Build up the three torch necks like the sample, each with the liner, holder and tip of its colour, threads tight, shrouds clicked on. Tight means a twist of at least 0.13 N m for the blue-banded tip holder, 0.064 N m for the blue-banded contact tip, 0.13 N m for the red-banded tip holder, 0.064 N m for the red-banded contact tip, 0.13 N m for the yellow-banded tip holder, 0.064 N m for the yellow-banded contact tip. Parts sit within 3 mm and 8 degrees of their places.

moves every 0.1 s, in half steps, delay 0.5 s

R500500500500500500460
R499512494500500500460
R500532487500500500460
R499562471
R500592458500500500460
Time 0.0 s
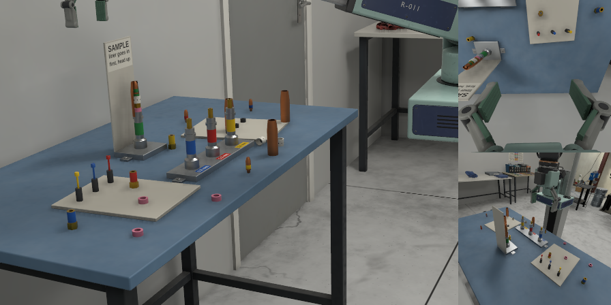C516 R425542651500600500456500410096e449493654

R499614447500502500463
R499626443
R499632443
R498634441
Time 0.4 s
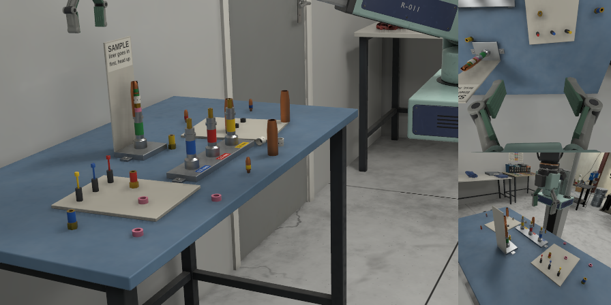C516 R425546649500600500456500410059e449496652

R499630443
R498624450
R500608460
R500588473
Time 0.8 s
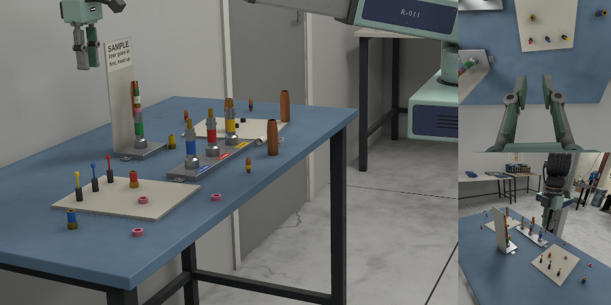C516 R425566640500600500456500410023e449514644

R500558487500502500500
R499530494
R501512497
hold
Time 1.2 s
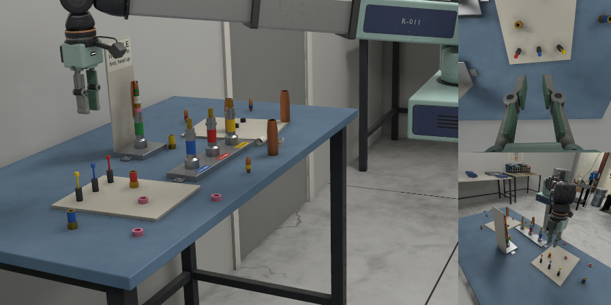C516 R425588631500600500456500410023e449532637

hold
R500502500
R500518500
R498536501
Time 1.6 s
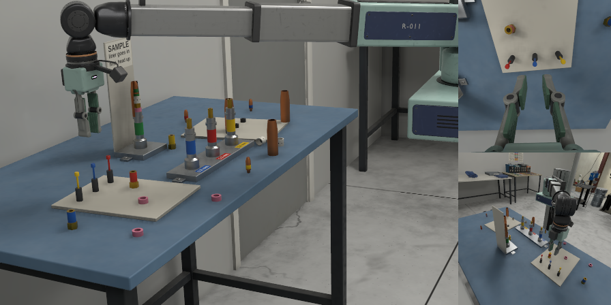C516 R425594630500600500455500411023e449539635

R498550501
R498556501
R501558502
R501558502
R501546502
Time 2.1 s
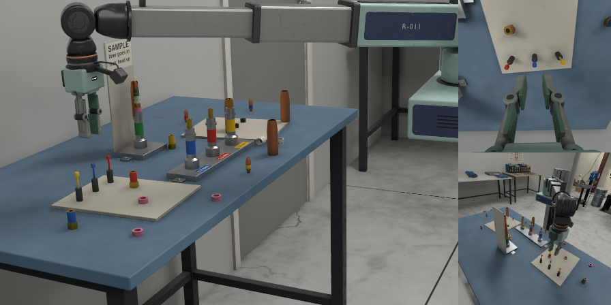C516 R425596630500600500455500411023e449541635

R500536500
R500526500
R500518500
hold
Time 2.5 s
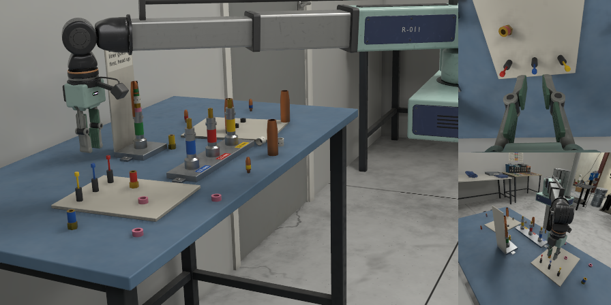C516 R425605630500600500455500411023e449549635

R500506500
hold
R500502500500500500477
hold
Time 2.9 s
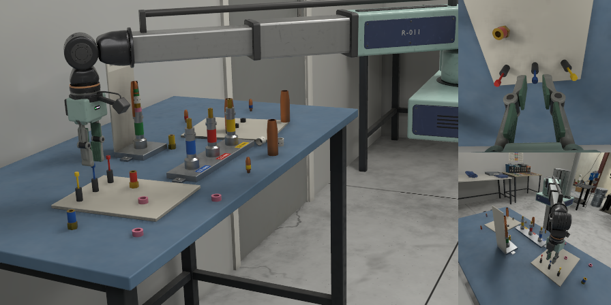C516 R425611630500600500455500411023e449554635

hold
hold
hold
hold
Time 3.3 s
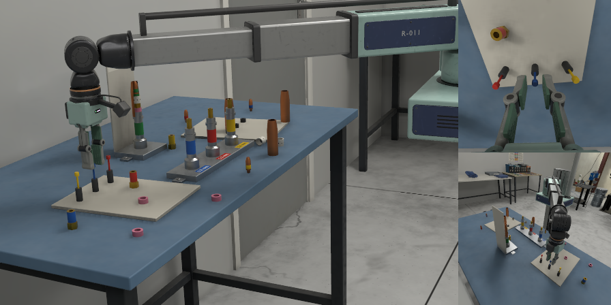C516 R425611630500600500455500411023e449555635

hold
hold
R500482500
R500462500
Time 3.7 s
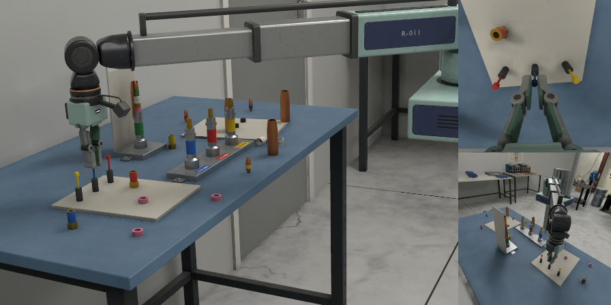C516 R425611630500600500455500411008e449555635

R500436500
R503420501
R518416509
R539420521
R567428536
R586434549
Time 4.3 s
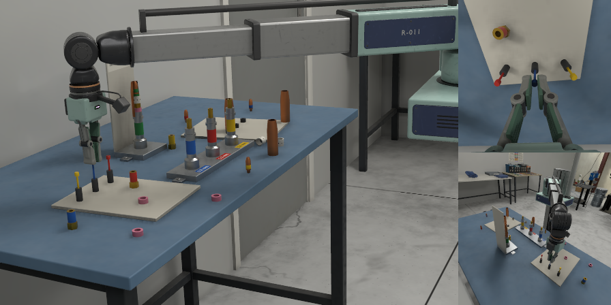C516 R425605630500600500455500411008e449550635

R601440556
R606444557
R609448558
R609450558
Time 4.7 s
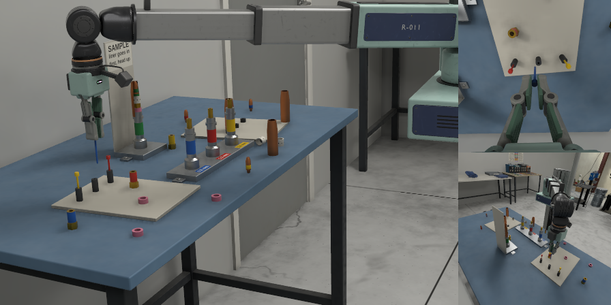C516 R430593633500600500455500411008e454538638

R609450560
R608454561
R603460557
R594472552
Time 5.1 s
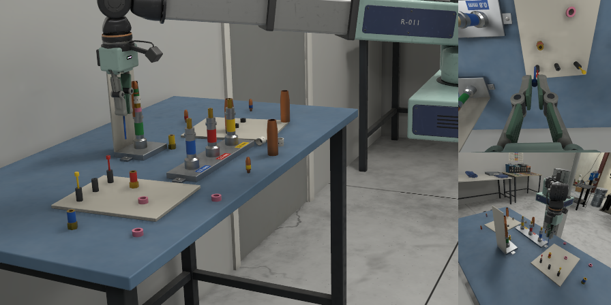C516 R446584642500600500455500411008e471530647

R576488541
R554504529
R529510515
R512508507
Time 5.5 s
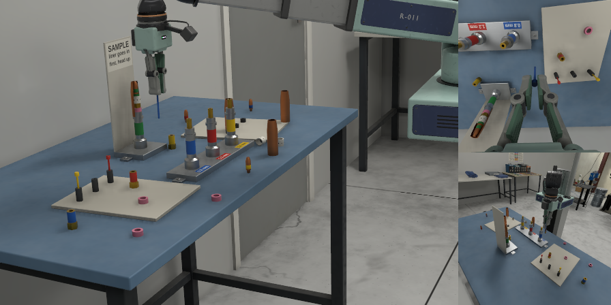C516 R464576652500600500455500411008e488524656

R504504503
hold
hold
hold
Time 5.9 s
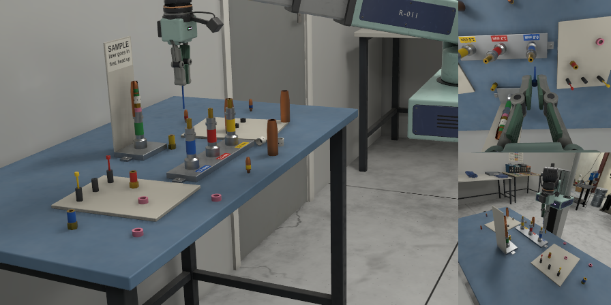C516 R475575657500600500455500411008e499523660

R503504501
R505508502
R506514504
R504518503
R501520502
R500520500
